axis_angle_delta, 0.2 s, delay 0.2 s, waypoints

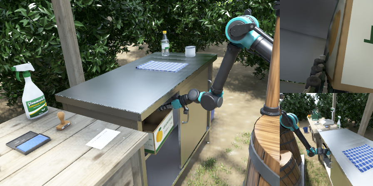R 324 765 714, -10 89 -44, -99 -11 0, 3. Camera -770 135 1326, 76 54 -36, 55 -83 -9

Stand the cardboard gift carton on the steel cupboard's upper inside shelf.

position: 0.2 5.7 -3.1; rotation: 0.20 0.05 -0.98 6.1; gripper: 0.0
